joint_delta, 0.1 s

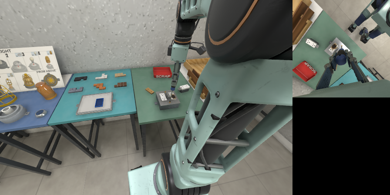R joints 9 1 -12 102 -2 78 106, 391 -146 222, -2 -4 -100, -81 59 -1, 31. Torso joints 261. Base. Camera -2 114 549, 68 -18 -71, -26 -97 0

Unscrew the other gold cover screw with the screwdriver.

R499502497498502502680492
